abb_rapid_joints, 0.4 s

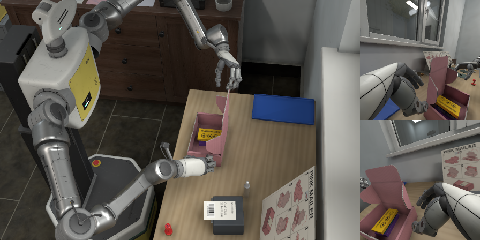R joints 41 67 -69 124 13 -27 117, 575 -120 877, 2 74 -68, 100 1 4, 40, tips 14 22 134, 24 79 135, 7 79 135, -11 80 131. L joints 83 77 -120 105 43 30 80, 616 232 922, -14 -70 -70, -85 45 -28, 40, tips 14 -23 134, 25 -79 136, 7 -79 135, -11 -80 131. Torso joints 666. Base. Camera 777 -1094 2259, -17 63 -76, 98 19 -6
T_ROB_R: MoveAbsJ [40.9,67.2,-69.3,124.2,12.6,-26.7,117.2], vmax, fine, tool0;
T_ROB_R: g_MoveTo 40.5;
T_ROB_R: Set_thumb [14.0,22.4,133.9];
T_ROB_R: Set_index [24.5,79.0,134.8];
T_ROB_R: Set_middle [6.8,79.1,134.9];
T_ROB_R: Set_ring [-10.9,79.9,130.9];
T_ROB_L: MoveAbsJ [83.1,76.7,-119.8,104.5,42.8,30.1,79.9], vmax, fine, tool0;
T_ROB_L: g_MoveTo 40.0;
T_ROB_L: Set_thumb [14.0,-22.7,133.9];
T_ROB_L: Set_index [24.7,-78.8,135.7];
T_ROB_L: Set_middle [6.5,-79.1,135.0];
T_ROB_L: Set_ring [-11.3,-79.6,131.3];
Set_torso [666.2];
Set_base [0.0,0.0,0.0];

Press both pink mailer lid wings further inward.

T_ROB_R: MoveAbsJ [34.4,60.2,-59.9,111.6,15.7,-8.9,119.8], vmax, fine, tool0;
T_ROB_R: Set_thumb [14.3,22.3,133.8];
T_ROB_R: Set_index [24.5,79.1,134.7];
T_ROB_R: Set_ring [-10.9,80.0,130.8];
T_ROB_L: MoveAbsJ [75.6,75.8,-112.8,105.8,56.4,28.5,81.0], vmax, fine, tool0;
T_ROB_L: g_MoveTo 40.5;
T_ROB_L: Set_thumb [13.8,-22.4,133.9];
T_ROB_L: Set_index [25.0,-78.5,135.4];
T_ROB_L: Set_middle [6.5,-79.3,135.1];
T_ROB_L: Set_ring [-11.4,-79.3,131.3];
Set_base [0.2,0.1,0.0];
